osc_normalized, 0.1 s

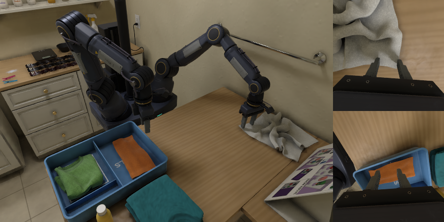R 387 -155 153, -1 0 -100, 96 -27 -1, 44. L 560 333 28, 0 0 -100, -22 -98 0, 46. Base. Camera 966 -480 733, -64 48 -61, 60 80 0

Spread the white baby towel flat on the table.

[0.000, 0.000, 0.000, 0.000, 0.000, 0.000, 0.20, 0.002, 0.001, -0.027, 0.000, 0.000, 0.000, 0.16, 0.000, 0.000, 0.000]
